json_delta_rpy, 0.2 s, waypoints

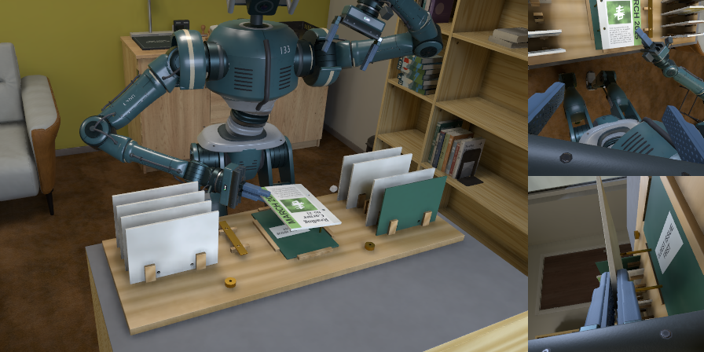R 400 -75 930, 66 75 -6, 2 -10 -99, 5. L 293 166 1268, 11 -41 -90, -21 -90 38, 110. Base. Camera 1456 -485 1609, -82 31 -48, 32 94 6

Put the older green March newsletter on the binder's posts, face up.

{"right": {"position": {"x": -0.6, "y": 0.2, "z": -12.7}, "rotation": {"roll": -0.4, "pitch": 0.3, "yaw": 0.0}, "grip": 0.00}, "left": {"position": {"x": -0.1, "y": 0.0, "z": 0.0}}}
